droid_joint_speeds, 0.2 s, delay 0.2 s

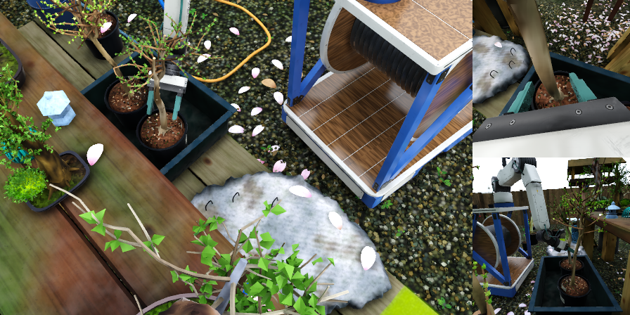R joints 36 78 88 -84 -50 7, 841 -255 225, 64 48 -60, 68 -72 14, 70. Camera 1059 548 1276, -25 -44 -86, -81 58 -6

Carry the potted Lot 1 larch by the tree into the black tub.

[0.29, -0.03, 0.11, -0.21, -0.08, -0.12, 0.37]
